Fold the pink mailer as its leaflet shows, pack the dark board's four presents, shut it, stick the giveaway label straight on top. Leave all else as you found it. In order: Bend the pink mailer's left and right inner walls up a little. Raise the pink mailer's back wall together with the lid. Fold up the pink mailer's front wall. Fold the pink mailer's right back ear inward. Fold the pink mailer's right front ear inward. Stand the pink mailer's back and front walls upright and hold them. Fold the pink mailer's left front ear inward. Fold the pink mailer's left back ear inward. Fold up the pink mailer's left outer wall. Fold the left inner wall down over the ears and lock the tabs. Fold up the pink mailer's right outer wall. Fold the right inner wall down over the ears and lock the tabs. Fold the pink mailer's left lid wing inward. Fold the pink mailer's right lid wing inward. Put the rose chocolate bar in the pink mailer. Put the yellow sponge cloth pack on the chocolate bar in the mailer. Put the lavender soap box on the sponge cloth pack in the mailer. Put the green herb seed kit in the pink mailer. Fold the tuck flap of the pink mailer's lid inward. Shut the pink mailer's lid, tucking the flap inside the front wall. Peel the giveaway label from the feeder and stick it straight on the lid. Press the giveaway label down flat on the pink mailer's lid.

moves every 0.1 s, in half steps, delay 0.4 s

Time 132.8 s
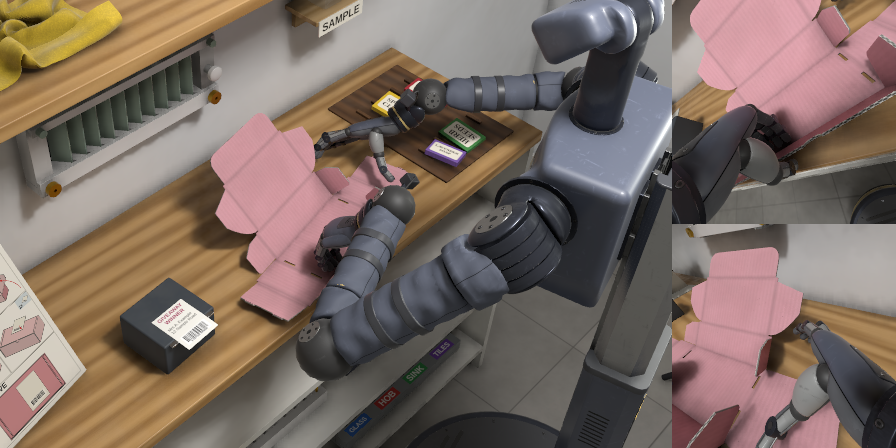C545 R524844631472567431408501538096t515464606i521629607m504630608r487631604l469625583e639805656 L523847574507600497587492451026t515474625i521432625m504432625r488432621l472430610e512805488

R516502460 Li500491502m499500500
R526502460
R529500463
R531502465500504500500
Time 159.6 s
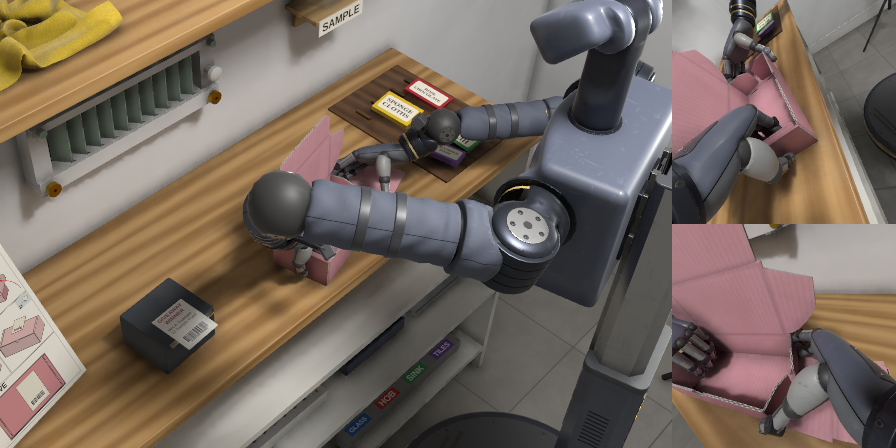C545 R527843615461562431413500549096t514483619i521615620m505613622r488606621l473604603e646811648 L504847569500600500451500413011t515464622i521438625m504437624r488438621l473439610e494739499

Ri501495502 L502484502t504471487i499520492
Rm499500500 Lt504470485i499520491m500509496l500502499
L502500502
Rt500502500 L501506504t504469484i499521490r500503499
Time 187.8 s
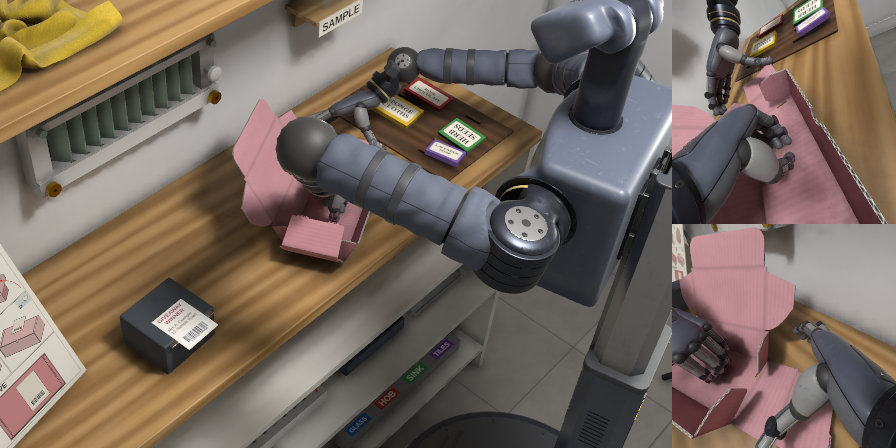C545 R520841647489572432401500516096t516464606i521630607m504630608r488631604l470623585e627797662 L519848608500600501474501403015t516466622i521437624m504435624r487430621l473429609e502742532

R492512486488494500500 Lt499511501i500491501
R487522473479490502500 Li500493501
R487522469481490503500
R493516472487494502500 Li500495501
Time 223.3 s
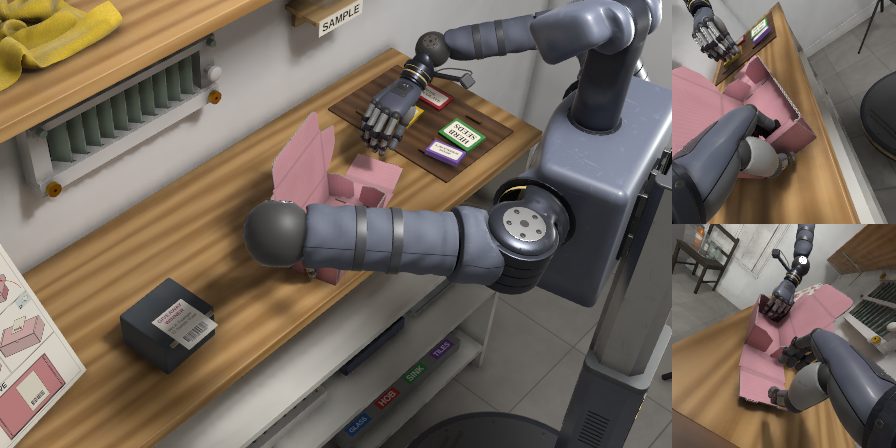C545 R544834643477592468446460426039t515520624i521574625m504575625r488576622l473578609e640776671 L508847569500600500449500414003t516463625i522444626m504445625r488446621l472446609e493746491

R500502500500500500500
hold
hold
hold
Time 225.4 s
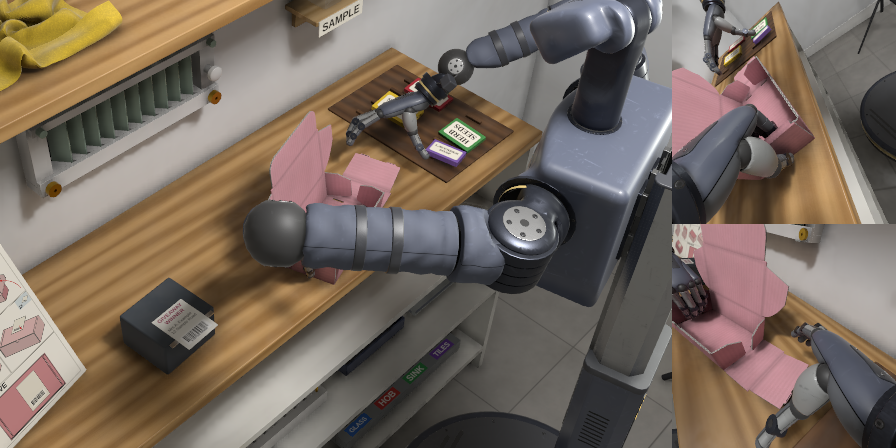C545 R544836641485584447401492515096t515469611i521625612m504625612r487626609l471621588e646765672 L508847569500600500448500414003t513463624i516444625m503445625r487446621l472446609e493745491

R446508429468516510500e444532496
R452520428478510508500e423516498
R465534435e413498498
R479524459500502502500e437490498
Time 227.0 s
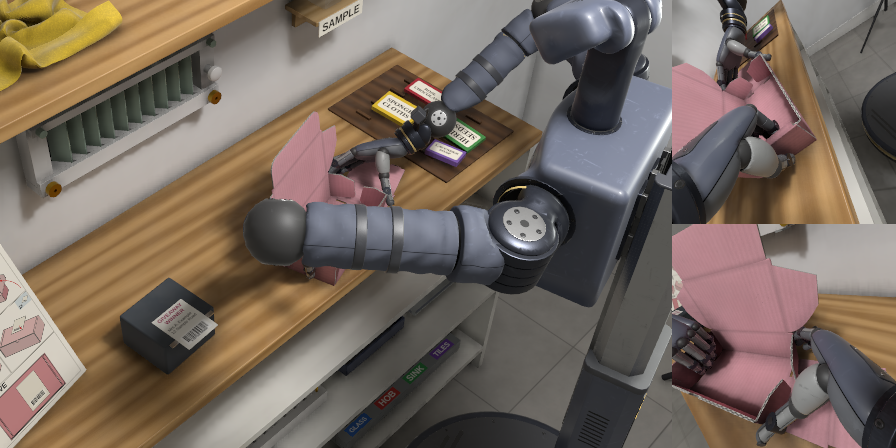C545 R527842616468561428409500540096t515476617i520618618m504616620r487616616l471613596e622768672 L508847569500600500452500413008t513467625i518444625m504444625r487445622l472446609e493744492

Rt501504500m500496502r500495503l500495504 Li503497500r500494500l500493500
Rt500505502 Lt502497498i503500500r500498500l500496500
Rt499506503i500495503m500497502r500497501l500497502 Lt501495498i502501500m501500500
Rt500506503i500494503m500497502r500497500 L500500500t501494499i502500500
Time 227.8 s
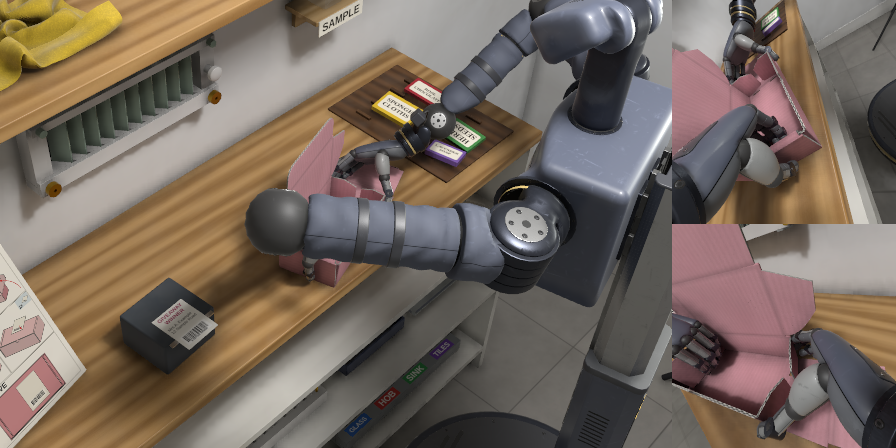C545 R527842615468561428408500540096t515479618i521612621m504611622r488607621l472604602e621768672 L508847570500600500458500409025t515476624i520436625m504435625r487435621l473433609e494742493

R500502492500504500500t499500500i500493503m500499501 L496492501514500521500i500507498r500502500l500502500
Rt499500499m500501500 L495490505518502526500t501481495i500503499
R502504488500502498500t500501500i501494502 L495490507515502519500t500488496i500499500r500501500
L497492507514500513500t499492498i500497501m500499501
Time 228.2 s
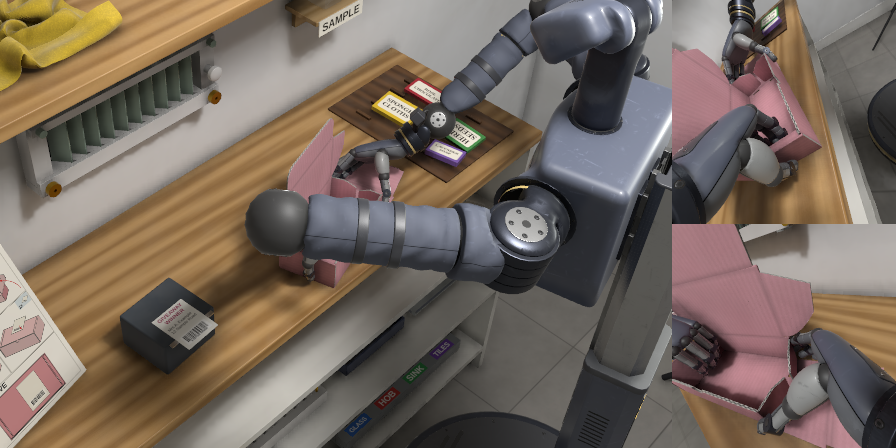C545 R527842616468561428408500540096t516482620i521611622m504607624r488603621l472602603e621768672 L508847569499600500458500409019t515473624i521441624m504439624r487440622l473438609e494742493

R500504488500500498500t501501501 L497492507512500512500t498495498i500496501m500498501e500502490
R501504486i501495502 L497494504508500512500t499496499m500497501e500504490
Ri501496502 L498494502508500514500t499496499i500498501
R502504488500500500500 L495494503511500518500t499495499i500498501
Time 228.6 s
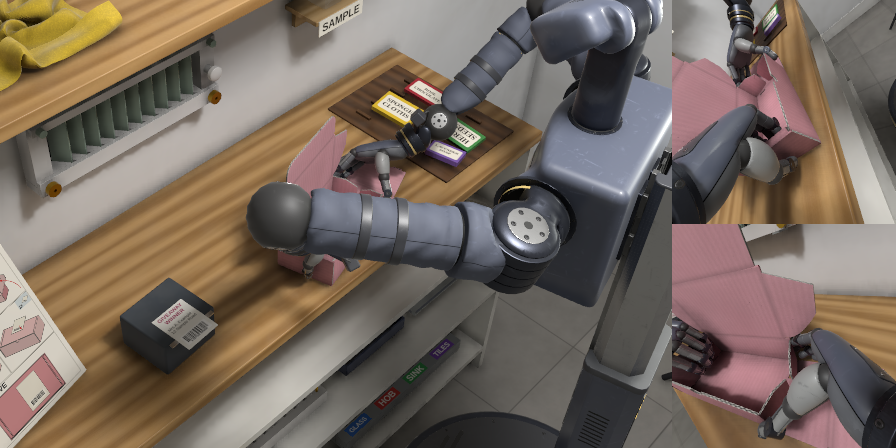C545 R527842616465561429410500544096t514479618i520611622m504608625r488602621l472602604e619766672 L507846569485598510457503410014t517470624i521443623m504440623r487441622l473439609e494739493

R500504488500504500500t499502500 L493494505518500524500t499495499
R500502490 L491492504523498529500m500499501e501546451
Rt499501500 L491494502527496531500t499494499i500499500e504564438
Re498500500 L491494504526496533500t499492499e508576436
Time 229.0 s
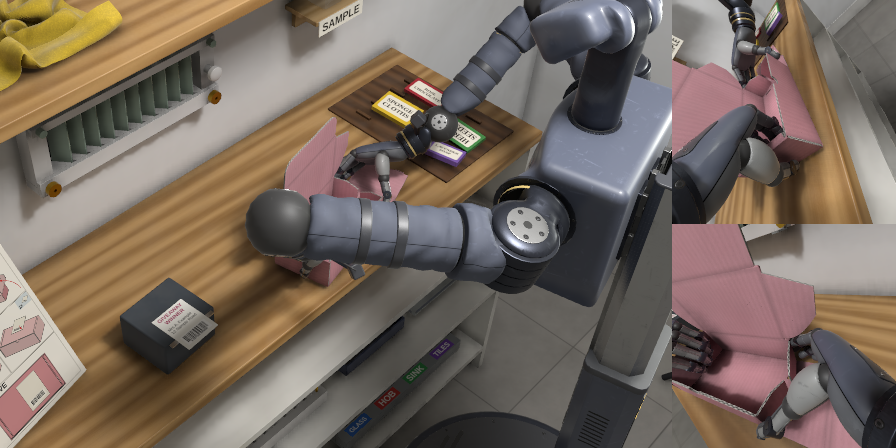C545 R527842615464561430411500545096t515478618i520609623m504608624r488602621l472602604e618765672 L506845570476596517457505410022t516475625i521439625m504438624r487441622l473439609e494739490

L491494504524496533500e516586438
L493494505524496533500i500501500e524594437
L491496504526494533500t500491499
L491498502522496526500
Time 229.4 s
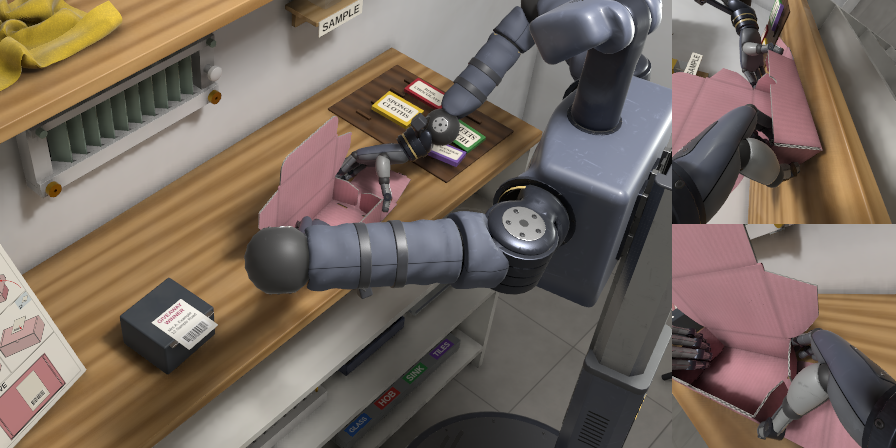C545 R527843614463561430412500547096t514479618i520610623m504608624r488602621l472602604e617765672 L503843571457585531457511410026t516478625i521438625m504436625r487441622l473439609e494748481

L496498501t500494499
Li500499500l500499500
Lt500496499
Ri500499500
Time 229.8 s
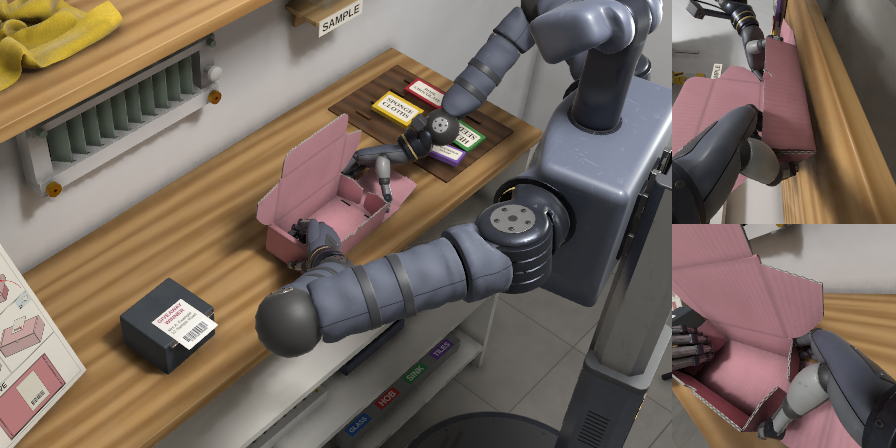C545 R527843613463561430411500546096t514479618i521607624m504608624r488602621l472602604e617765672 L500842572438566542457516411023t515476625i521438625m504436625r487439622l473439609e498765469

Ll500499500
Rt501501500i500503498m500505497r500512496l500506497 Lt501497499e508516487
Rt501502501i500508496m500506497l500510494 Le519534473
Rl500507495 Le524542468
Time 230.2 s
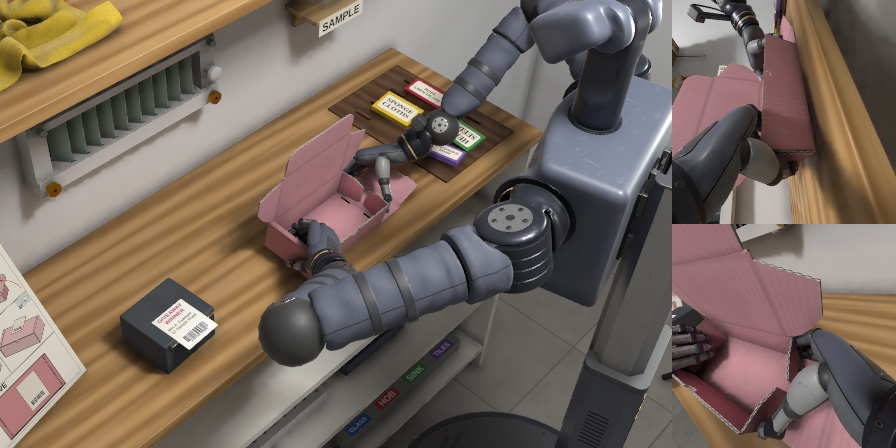C545 R527843613463561430411500546096t514479618i521607624m504608624r488602621l472602604e616765672 L500841573436563544457517412023t515475625i521438625m504436625r487439622l473438609e499769467

Rt501502502i500504498m500502499l500504497 Lt501494499i500501500e526542470
Rl500503498 Lt501489498i500503499m500502499e527544473
Rl500502498 Lt501486497i500505499m500503499r501503499e529542475
Rl500503498 Le528540479
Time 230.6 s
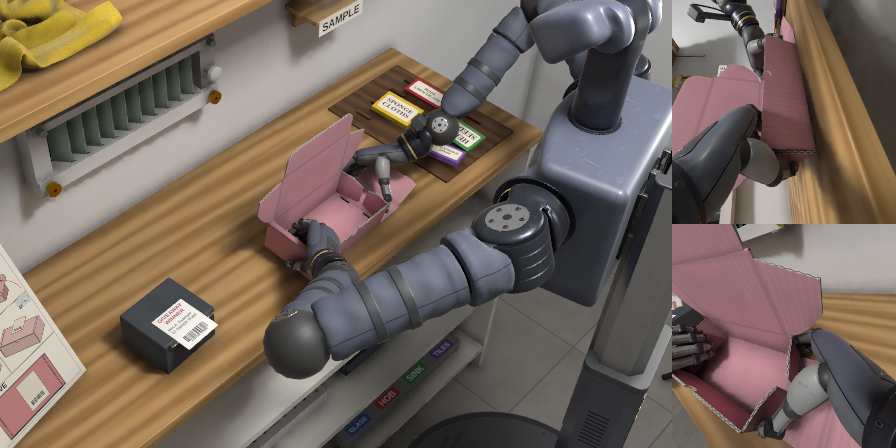C545 R527843613463561430411500546096t514480618i521612621m504613622r488614618l472609599e616765672 L500841573436563544457517412024t515476625i521438625m504436625r487439622l473437609e502774463

Rl500501499 Lt501491498i500501500e528538483
Rt502502501 Lt501494499i500499500r500502499e527538485
Lt501496499i500498500m500499500l499500500e529538485
Lt501497500i500498501e529536487
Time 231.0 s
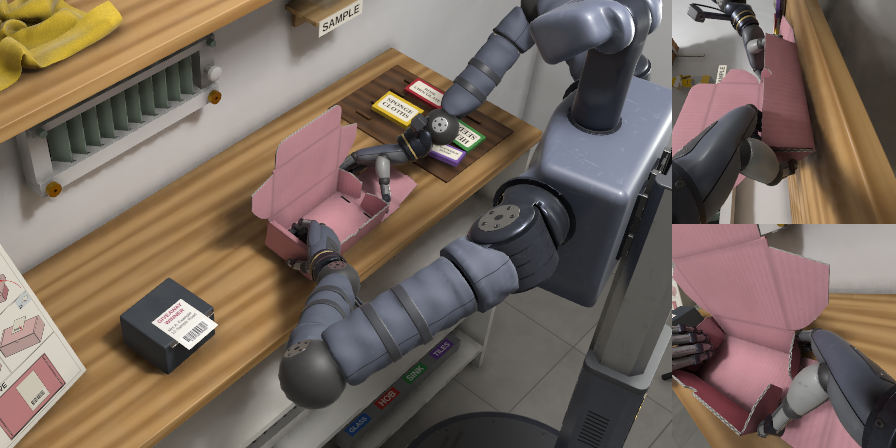C545 R527843613464561430411500546096t514480619i521613620m504614621r488614617l472611598e617765672 L500841572436563544457517412016t515471624i521442624m504439625r488439622l473437609e508783458

Rt502502500 Li500498501e530536489
Lt500497500m500499501e530536491
Lt500497499i500499500r500501499e530534493
Le530532493
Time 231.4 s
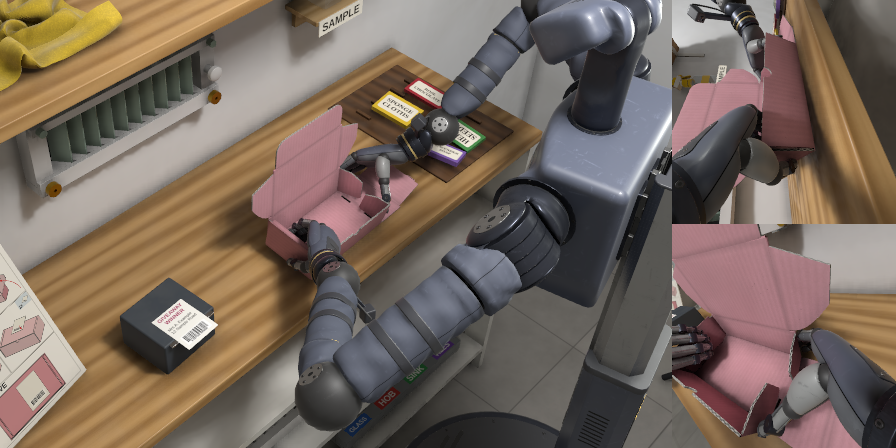C545 R527843613464561430411500546096t515480619i521613620m504614621r488614617l472611597e617765672 L500841572436563544457517412017t515472624i521441624m504439624r488439622l473436609e512788455

Li500499500e531534496
Lt501497500r500501500e533536496
Rt502498499i500502499m500502499r500502499l500501499 Le535534498
Rt502491495i500510492m500510492r500509494l499509492 L502500500493500493500
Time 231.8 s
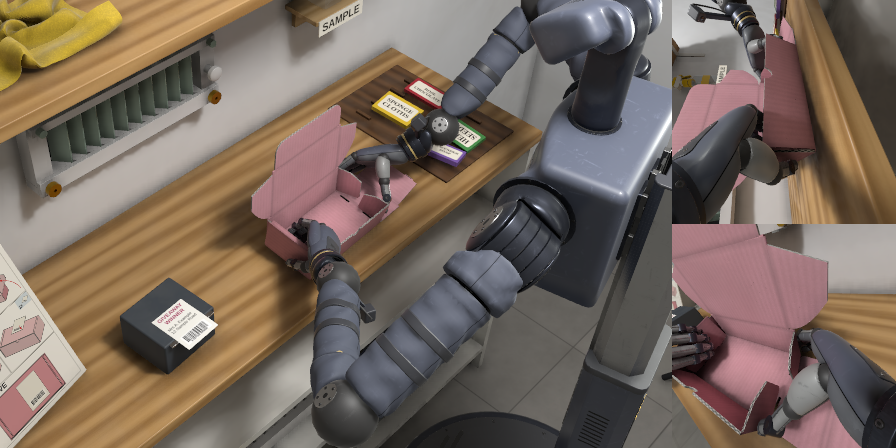C545 R527843613463561430411500546096t515481619i521613620m504614621r488614617l472611597e617765672 L500841572436563544457517412021t514474625i521439625m504437625r487439622l472437609e520797453

Rt502484488i500512491m500512491l499509491 L507502497484502479500e467474512
R503496507t502487489i500510492r500508493l499508492 L509502496477504471500
R507490516t498495494r500506495 L509502496475506469500t500497499
R512484523t497500500 L509502496476506467500
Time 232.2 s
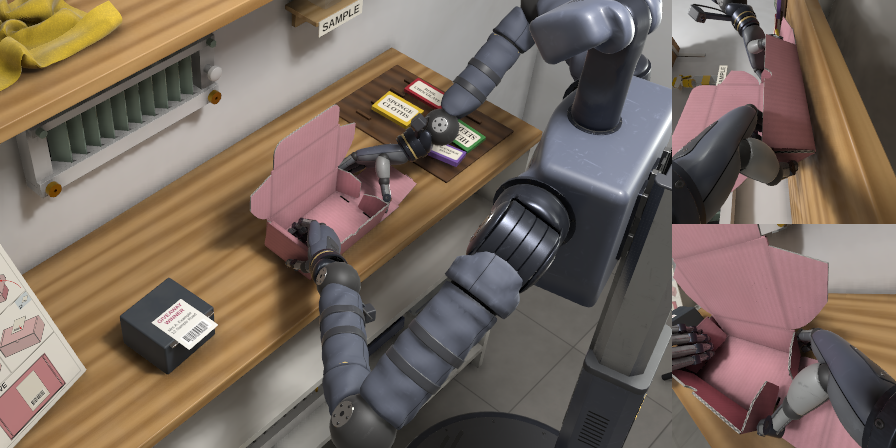C545 R527843613463561430411500546096t516480618i521614620m504615621r488615617l472612596e616765672 L500841573437564544457518412022t515475625i521438625m504437625r487438622l472437609e525802452

R514482523t498502502 L509504496476504467500
R514482523 L511506498476502467500
R512484523 L510506500476502467500r500501500
R507490516 L510506500476502467500
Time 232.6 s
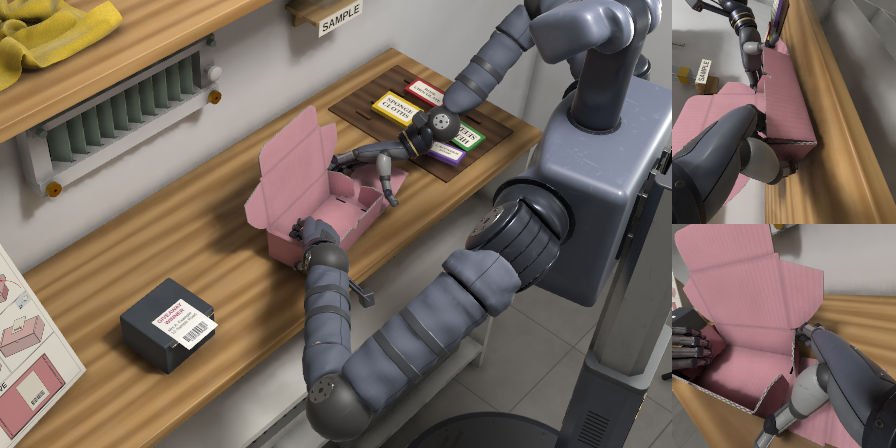C545 R528841616463561430411500546096t517466608i521625611m504626612r488626609l471620589e618765673 L502843571453582533456511411021t515473625i521438625m504437626r487439622l472437609e517795455

R503496507 L510506500476500467500
L510510500476500467500
L508512500478500467500
L506508501484500477500
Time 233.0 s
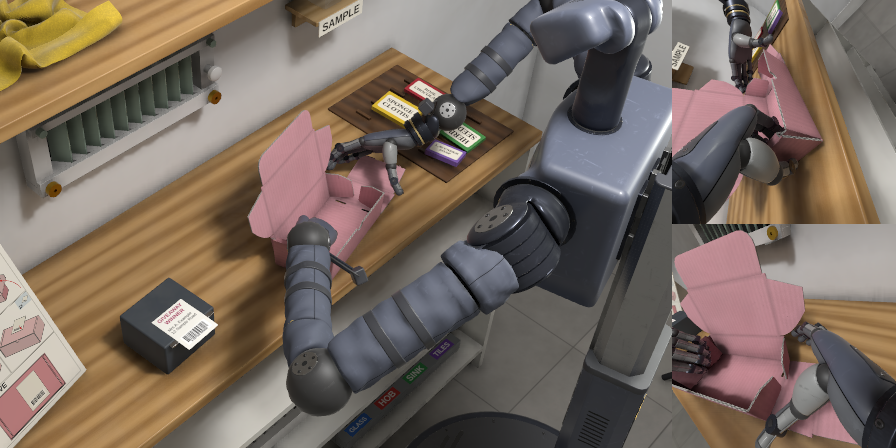C545 R530838620463561430411499546096t515467610i521626610m504626612r488627608l471620589e625763674 L505844570474595518457505410020t515473624i521437625m504437626r487440622l472437609e509789462

L504504501
hold
hold
hold
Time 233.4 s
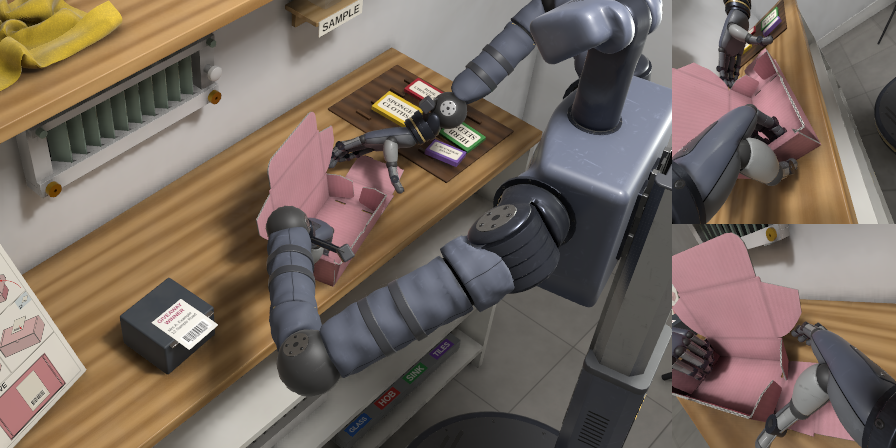C545 R531838621463561430411500546096t515468610i521626610m504626612r488627608l471621589e626762674 L508847570498600502457500410020t515473624i521438625m504437626r487440622l472437609e506789470

Lr500501499
hold
L498502500
hold
Lt500498500r500499500
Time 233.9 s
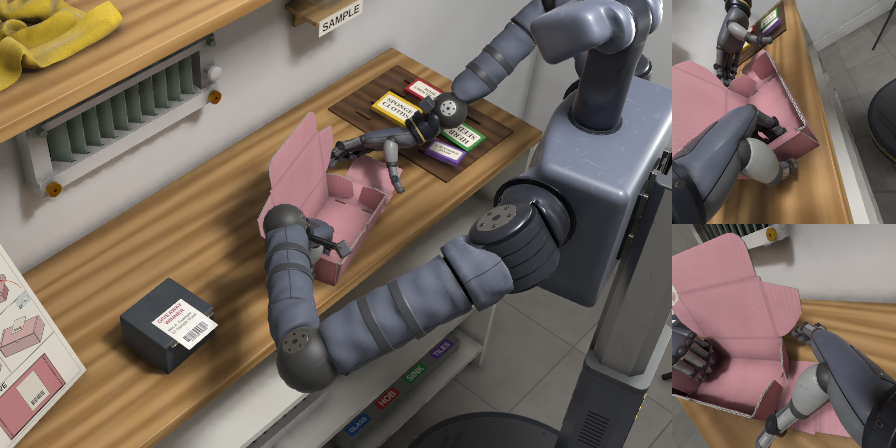C545 R531838621463561430411500546096t515468610i521626610m504626612r488627608l471621589e626762674 L509847570499600500457500410020t515473624i521438625m504437626r487440622l472437609e505789471

hold
hold
hold
R491510494500496498500
R482520487498492498500
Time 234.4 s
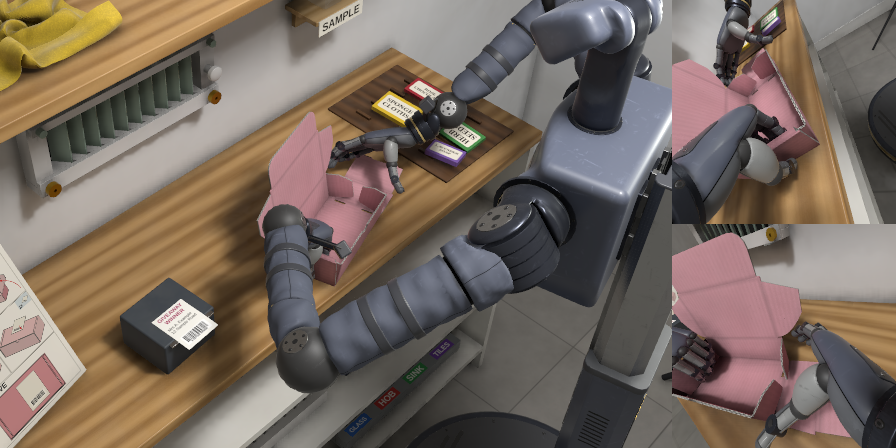C545 R531838621463561430411500546096t515468610i521626610m504626612r488627608l471621588e626762674 L508847570499600500457500410019t515472624i521438625m504437626r487439621l472437609e505789471

R480526476
R485524473
R492514480
hold
R500500500
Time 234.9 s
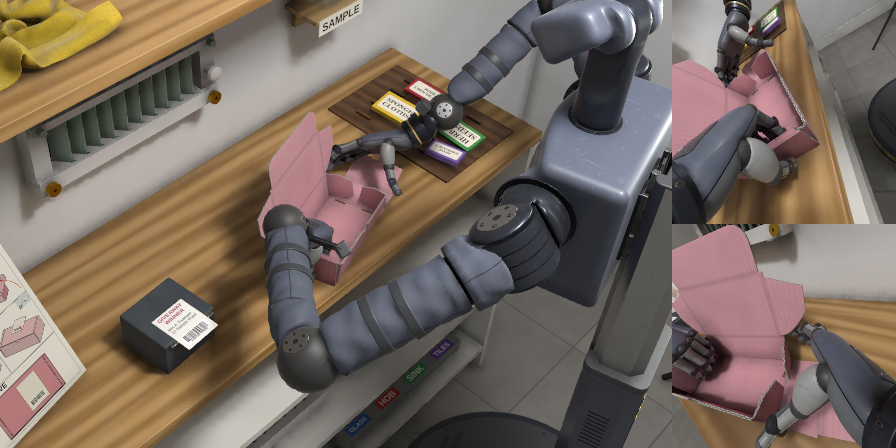C545 R529839619466561429410501544096t515468610i521626610m504626612r488627608l471621588e624765673 L508847570499600500457500410019t515472624i521438625m504437626r487439621l472437609e505789471

hold
Rt500502502i500496503m500495503r500496504l501496505
R499500496t500509507i500489509m500487509r500488509l501490509
R498500491t500511508i500489509r500487509l501494506
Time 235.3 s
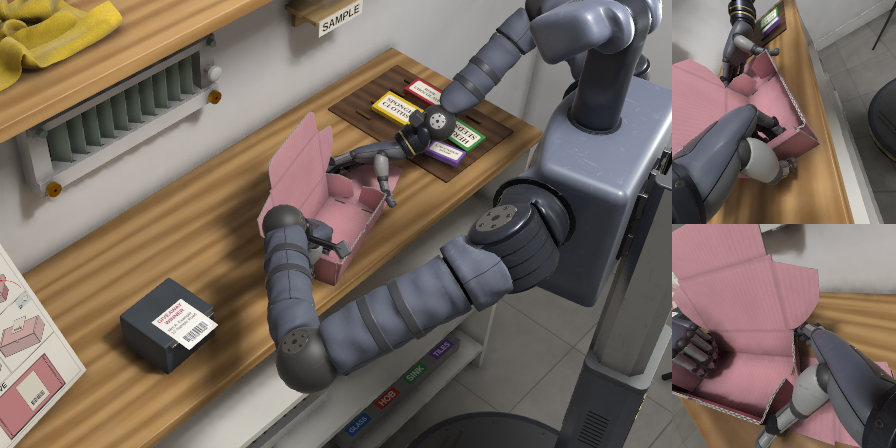C545 R527843615466561428410501543096t515468610i521626610m504626612r488627608l471621588e619767672 L508847570499600500457500410019t515471624i521438625m504437626r487439621l472437609e505789471

R497498493t500507506i500496503m500501499r500495503
Rt500500499i500501498m500505496
Rt501498498i500502497
Rt501502500i500497501m500497502r500497502l500497503
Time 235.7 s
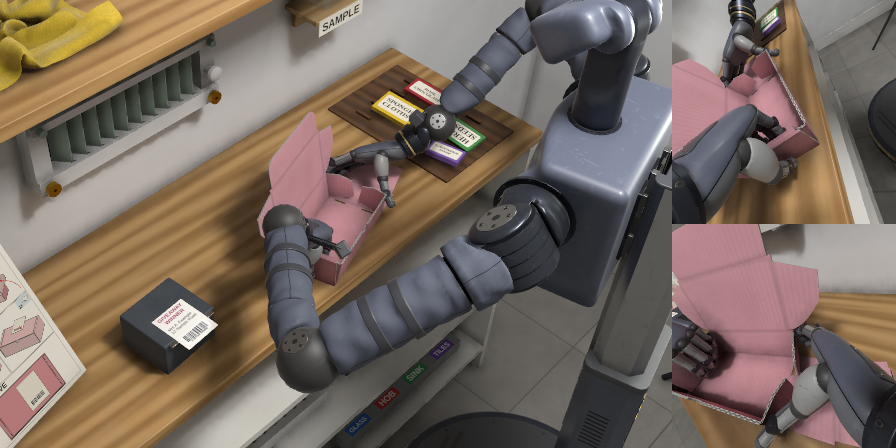C545 R526843615466561429410501543096t515471613i521621615m504618618r488620614l472614595e618766672 L508847570499600500457500410020t515472625i521438625m504437626r487439621l472437609e505789471

Rt500505503
R500500500
Rt500504502i501495503m500498502r500498502l500498501
Rt501505502m500498501r500498501l500498501
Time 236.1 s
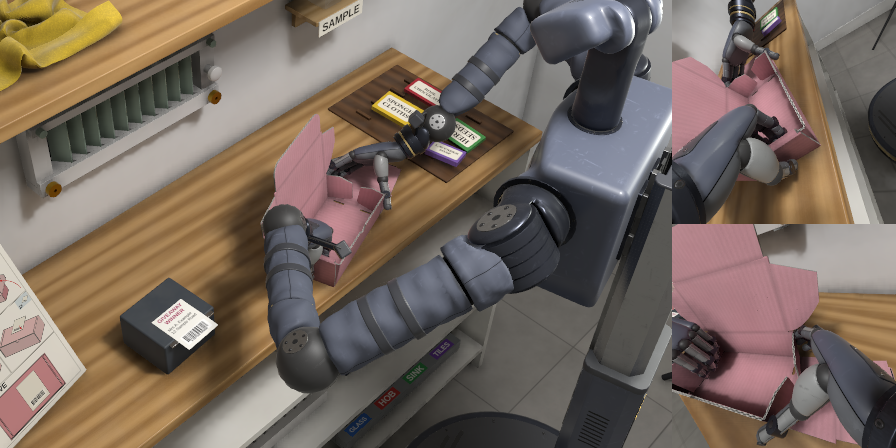C545 R526843614466561429410501543096t515473614i520621615m504621616r487617615l472614595e618766672 L508847570499600500457500410021t515474625i521438625m504437626r487439621l472437609e505789471

Rt501506502i500494503m500497501r500498501l500498501
Rt501506502i500494503m500497501r500497501l500498501
Rt501506503i500493504m500497502l500498501
Rt501506503i500493504m500496502r500498501l500499501
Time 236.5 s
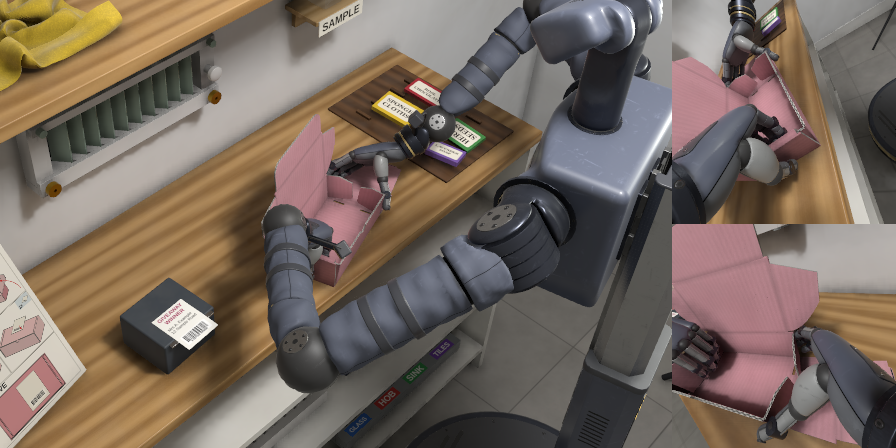C545 R526843614466561429410501543096t514477617i521618617m504616619r488614618l472610598e618766672 L508847570499600500457500410021t515474625i521438625m504437626r487439621l472437609e505789471

Rt501507503i500493503m500495502r500498501l500499501
Rt501509503i500492503m500495502r500498502l500498502
Rt501510503i500492503m500494502r500498502
Rt501510502i500492503r500498501l500498502
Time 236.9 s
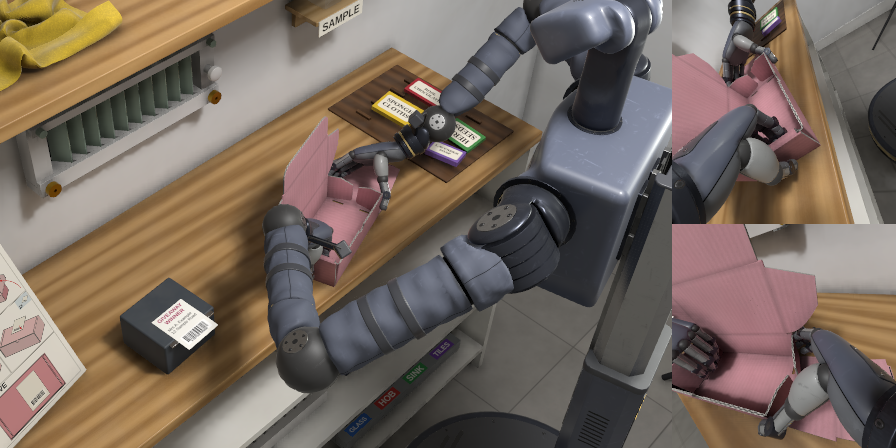C545 R526843615466561429410500543096t515482619i521615619m504614621r488611619l472607599e618766672 L508847570499600500457500410021t515474625i521438625m504437626r487439621l472437609e505789471

Rt501506502i500494503 L498502500t501492498i500503499m500502499l501500500
Rt500502500i500496502m500496501 L497502495500498500500t502477493i500510497m500505498r500502499l501501500
Rt500499500i500496502 L494500491t504463485i499518493m500509496r501504499
Rt500498499i500497501m500497501 L495500493t506457478i499521491m500511495r501505498l500502500
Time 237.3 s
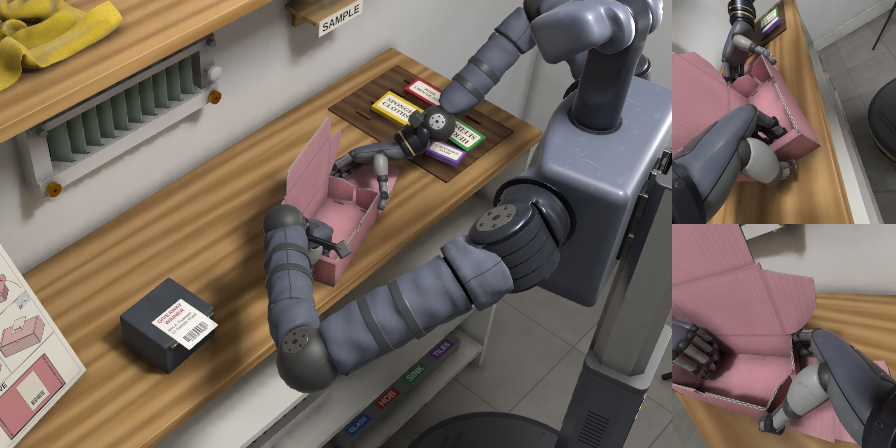C545 R526842615466561429410500544096t515485620i521612620m504611622r488609621l472606601e618766672 L508847570499600500457500410022t515474625i521438625m504437626r487439621l472437609e505789471

Rt501498499m500498501 L498498498502500498500t504464480
Rt501498499i500498501m500499501 L500498500t504465481i499519491m500508497r500503499l500502500
L500498500i498520491
Lm501509496l500502500
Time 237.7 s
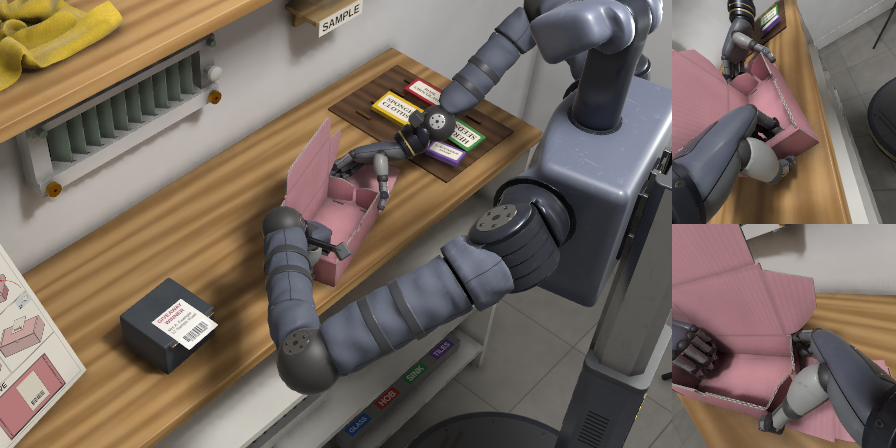C545 R526842615466561429410500544096t515485620i521613620m504611622r488607621l472604602e618766672 L507848568499600499458499409006t516465623i521445623m504442623r487440621l473437609e506789470

Rt500501500 L500502500
L500504500
Rt500499500 L500506500
Rt500499500i501498501m500500499 Lr500503499l500502500
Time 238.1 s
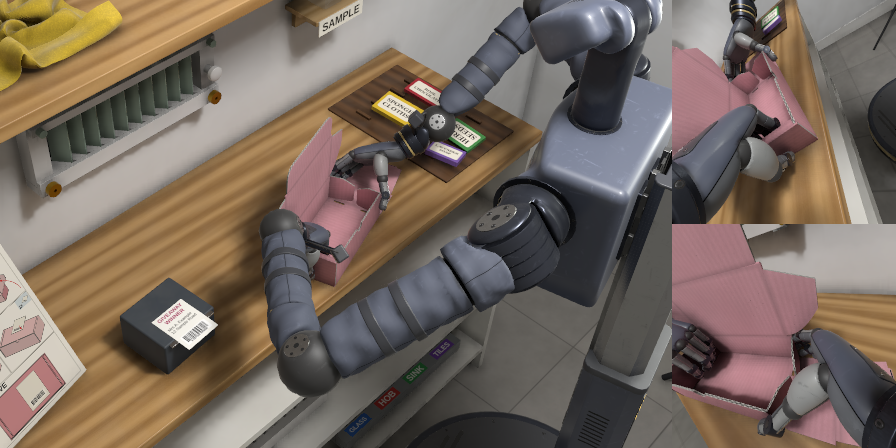C545 R526843615466561429410501544096t515482619i520613620m504611623r488607621l472604602e618766672 L507847568500600500458500409003t516462622i522444624m504443623r488443620l473439609e506789469

Rt500501500
Rt500501500
hold
Rt500501501 Lr501503499l500502500
Rt500501500i500499500
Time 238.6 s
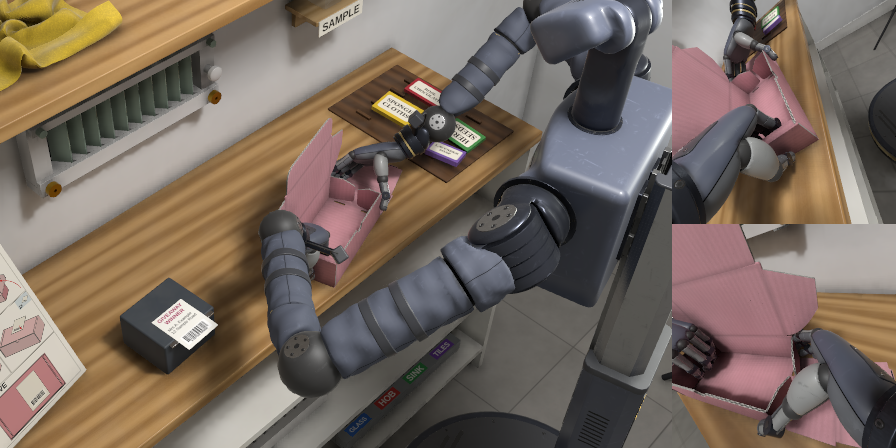C545 R526843614466561429410501543096t515481619i520613620m504610623r488607621l472604602e618766672 L507848568500600501458501409003t516462623i523445624m505444623r488443620l473442609e506789469

Rt500499499i500501499m500501499r500501499
Rt503497498i500503498m500503498r500503499l500502499
Rt500496498i500504497m500504497r500504498l500504497
Rt499495498i500505497m500506497r500506497l500504497
Rt495495498i500505497m500507496r500508494l501509493 Lt502466481m500509495r500504499l501502499
Rt499496498m500506497r500509494l500509493
Ri500502498r500508495
Rt502499499m500502499r500505497
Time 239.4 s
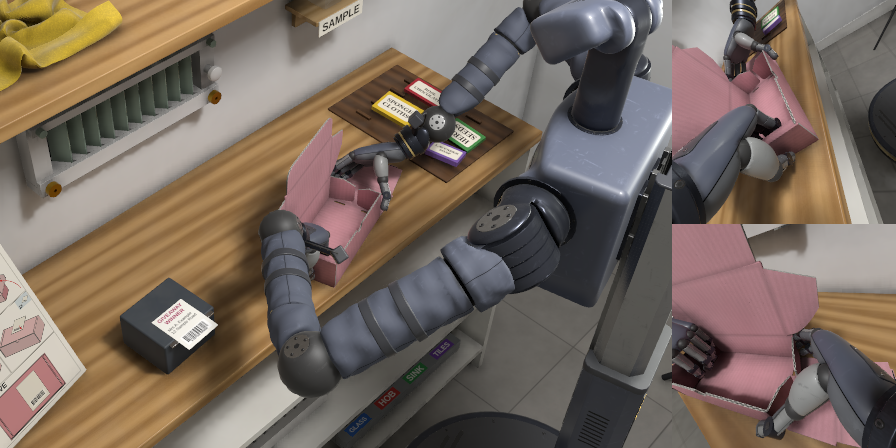C545 R526843614466561428410501543096t517479617i521616618m504613620r488610620l472605601e618766672 L507848568500600501458501409003t516463623i523445624m505444623r488443620l473443609e506789469

R503498505502500500500l499504497
R514492521504500499500t500499499
R528488538507500497500l499504496 Lr500505498l502501500
R534486545509498496500l499504497
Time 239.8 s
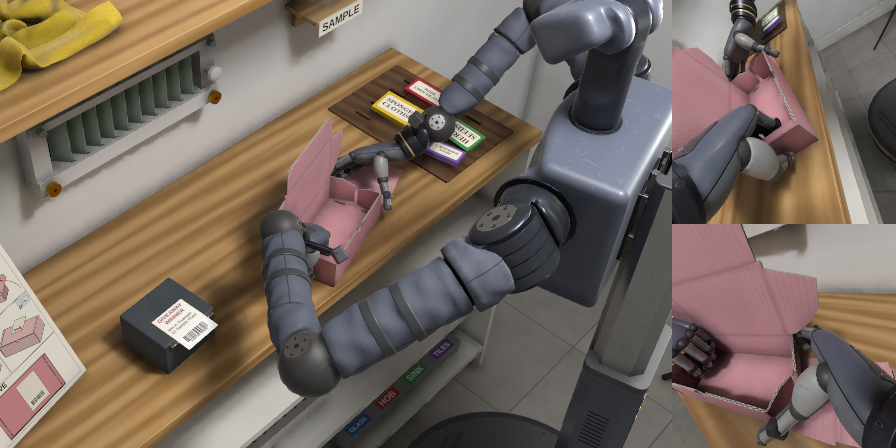C545 R526843614466561428410501543096t514474615i521620615m504620616r488620614l473612597e618766672 L507848568500600501458501409003t516463623i523445624m504444623r488444620l473444609e506789469

R530482544509498498500
R512474533506492501500
R498468522505486505500
R490464519504484509500
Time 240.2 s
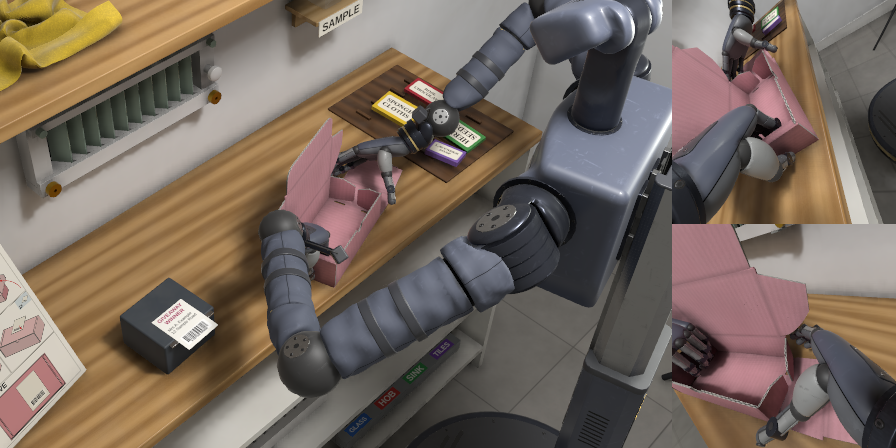C545 R529841618467564430410500543096t515473614i521621614m504621616r488622612l472615594e622764673 L507848568500600501458501409003t516463623i523445624m504444623r488444620l473444609e506789469

R492464521504484509500 Lt502467482m501510495r501505498l500501499
R494460523508480510500
R491438517515472519500
R492422509522464526500 L500504498
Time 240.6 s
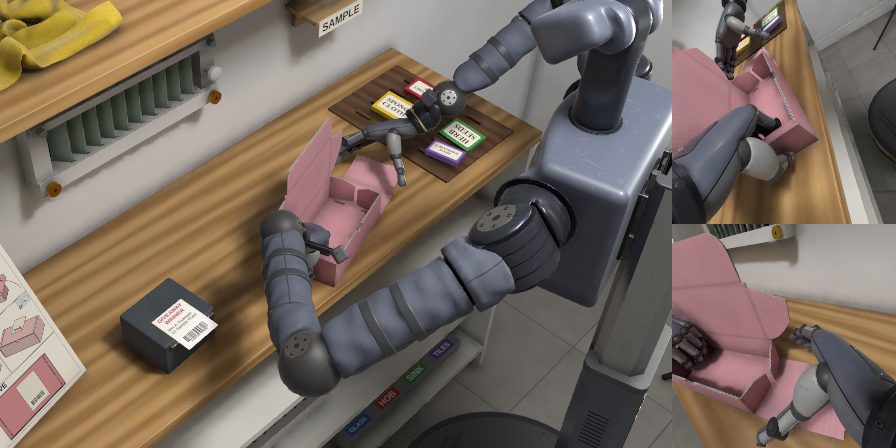C545 R533836626470567432408497538096t515473614i521621614m504621616r488622612l471618591e631762674 L507848568500600501458501409003t516463623i523445624m504444623r488444620l474444609e506789469

R500424500526462525500
R510438490528462524500
R518456481530462522500
R524472470533462520500e504486503
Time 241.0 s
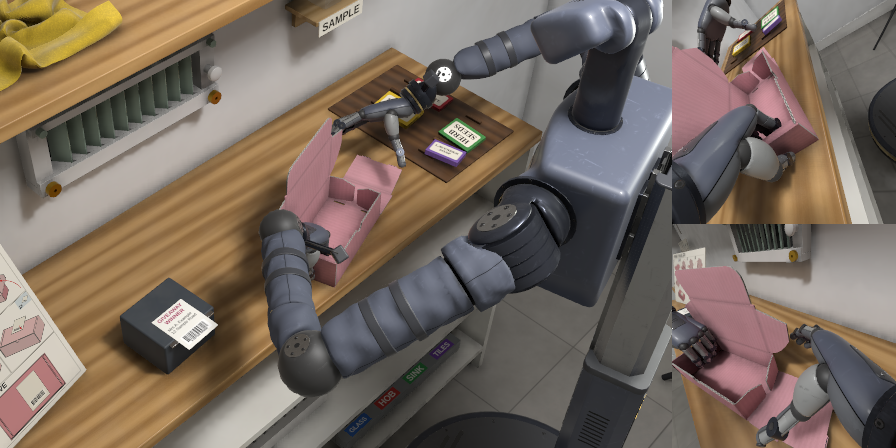C545 R532827630475569432403487522096t515473614i521621614m504621616r488622612l471618591e641772672 L507848568500600501458501409003t516463623i523445624m506444623r488444620l474444608e506789469

R527484452535468521500e506482503
R526494438535474521500
R518502426537480521500
R510506423537484521500 Lt501467483r501506497
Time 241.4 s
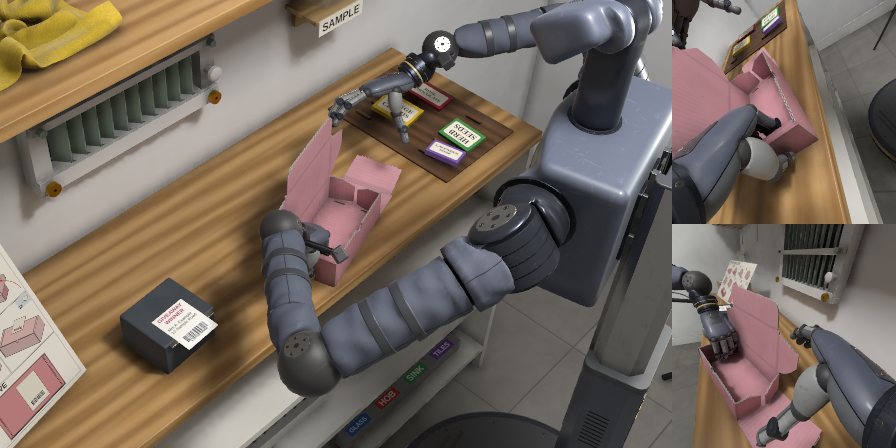C545 R534814628480579442406469490096t515473614i521621614m504621616r488622612l471618591e643771672 L507848568500600501458501409003t516463623i523445624m506444623r488444620l474444608e506789469

R502506423535486521500
R496504426535488521500
R494504426537486521500e455548492
R497510418540484524500e448572482
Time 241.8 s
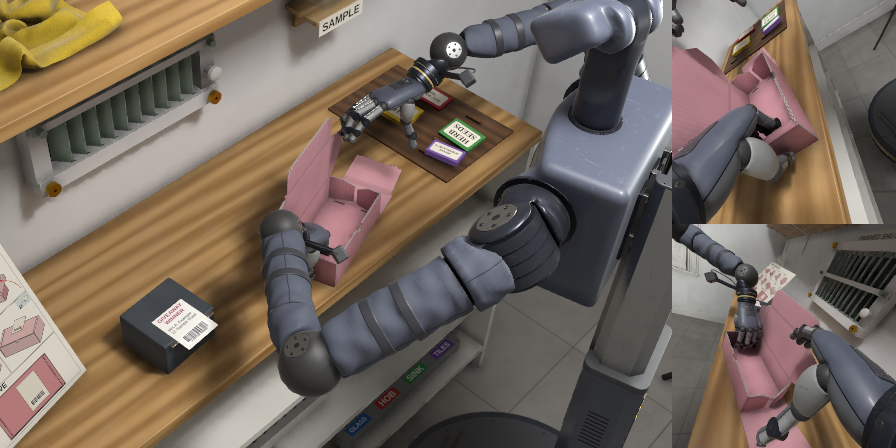C545 R539813617477589461416462462096t515473614i521621614m504621616r488622612l471618591e643768672 L507848568500600501458501409003t516463623i523445624m506444623r488444620l474444608e506789469

R498514412542482524500
R492510411544482526500
R491506427539486521500
R495502460520492512500
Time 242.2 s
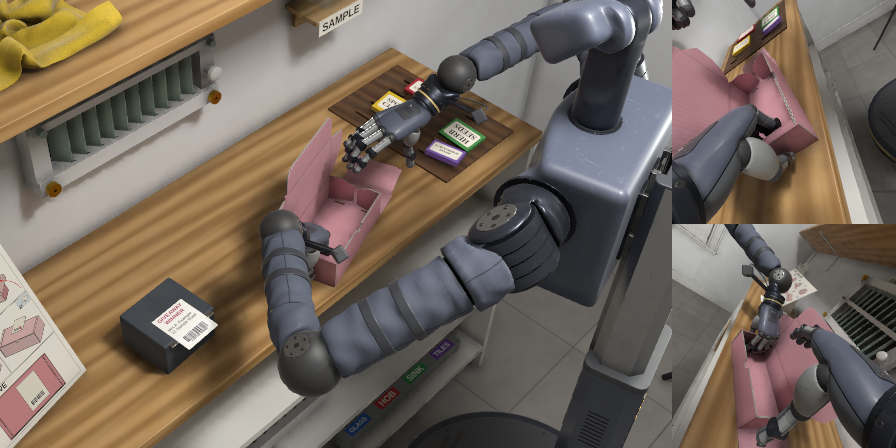C545 R538814601467593482426463443096t515473614i521621614m504621616r488622612l471618591e635772672 L507848568500600501458501409003t516463623i523445624m506444623r489444620l474444608e506789469

hold
hold
R500500502
Rt502501501i501501500
